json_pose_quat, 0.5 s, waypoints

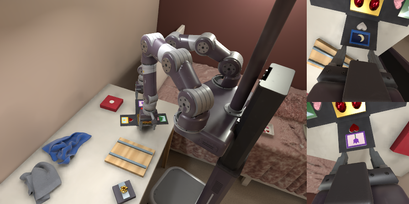R 519 -98 832, -1 0 -100, 71 71 0, 68. L 321 100 836, 0 1 -100, -71 -71 0, 68. Base. Camera -119 751 1676, 42 -65 -63, -80 -60 9
{"right": {"position": [0.519, -0.098, 0.832], "rotation": [0.003, -0.383, -0.924, 0.002], "gripper": 0.068}, "left": {"position": [0.321, 0.100, 0.836], "rotation": [0.003, -0.924, 0.383, 0.001], "gripper": 0.068}, "base": [0.000, 0.000, 0.000]}

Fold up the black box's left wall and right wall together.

{"right": {"position": [0.486, -0.066, 0.859], "rotation": [0.037, -0.383, -0.923, -0.014]}, "left": {"position": [0.363, 0.058, 0.861], "rotation": [-0.024, -0.922, 0.382, -0.052]}}
